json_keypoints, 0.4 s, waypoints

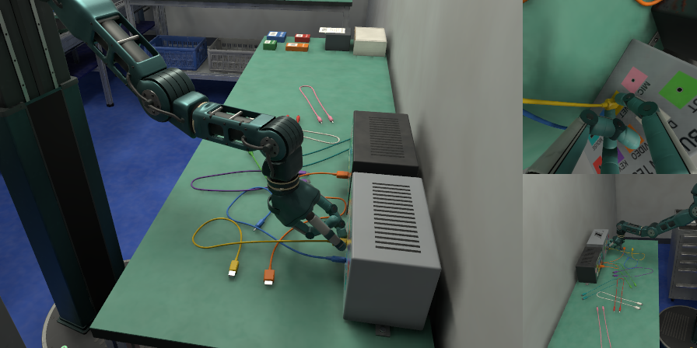R 721 -53 902, 69 16 -71, 68 19 70, 25, tips 0 29 106, 16 9 157, -13 7 157. Base. Camera 868 -692 1488, -36 75 -56, 91 42 -1
{"arm": {"points": [639.1, -72.1, 987.5, 705.9, -57.1, 886.4, 736.8, -48.5, 918.1], "thumb": [0.0, 29.5, 106.5], "index": [15.8, 9.1, 156.7], "middle": [-12.8, 7.4, 157.3]}, "base": [0.0, 0.0, 0.000]}

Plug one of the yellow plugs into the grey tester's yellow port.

{"arm": {"points": [637.9, -72.0, 987.7, 703.3, -57.4, 885.2, 736.9, -48.0, 919.7], "thumb": [0.0, 29.1, 105.9], "index": [11.7, 7.1, 152.6], "middle": [-21.6, 12.4, 154.9]}, "base": [0.1, 0.0, 0.000]}
